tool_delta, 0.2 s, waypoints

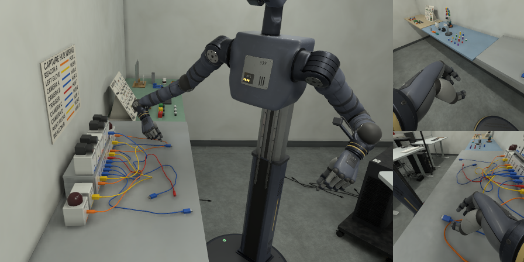R -162 722 1553, 61 79 1, 1 0 -100, 17, tips 15 25 124, 15 69 126, 6 44 74, -10 40 66, -21 39 59. L 422 535 852, -49 85 19, 36 0 93, 17, tips 15 -24 124, 15 -69 126, 6 -43 74, -9 -40 66, -21 -39 60. Base. Camera 776, 2 40 92, 100 -5 0

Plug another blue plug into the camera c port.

R511500516499500501499t500500500i500500499m500500499r500500500l500500500 L500500500500500500501t500500500i500500500m500500500r500500500l500500499 B500500500
